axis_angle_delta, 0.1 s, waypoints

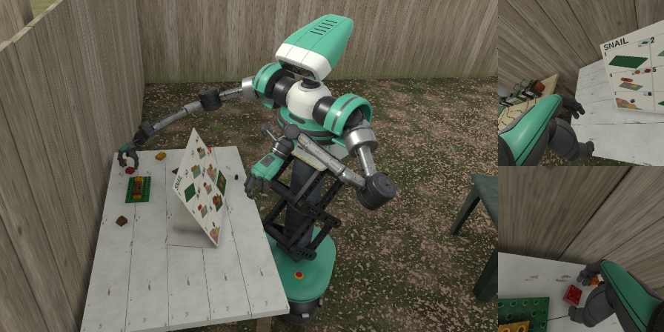R 621 -510 39, 1 0 -100, 51 -86 0, 46, tips 15 16 124, 23 77 125, 6 77 126, -10 40 66, -22 39 59. L 462 192 264, 0 0 -100, -100 0 0, 53, tips 15 -13 124, 24 -81 126, 6 -81 125, -10 -40 66, -21 -39 60. Base. Camera 1129 893 1001, -55 -63 -55, -77 63 5

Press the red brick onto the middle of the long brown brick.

right position: 0.1 0.0 -1.6; rotation: -0.30 -0.09 0.95 0.8; gripper: 3.6; thumb: 0.0 0.5 0.0; index: 0.0 -0.6 0.0; middle: 0.0 -0.7 0.0; ring: 0.0 0.0 0.0; little: 0.0 0.0 0.0
left position: 0.0 0.0 0.1; gripper: 5.3; thumb: 0.0 -0.1 0.0; index: 0.0 0.0 0.0; middle: 0.0 0.0 0.0; ring: 0.0 0.0 0.0; little: 0.0 0.0 0.0
base: 0.0 0.0 0.0
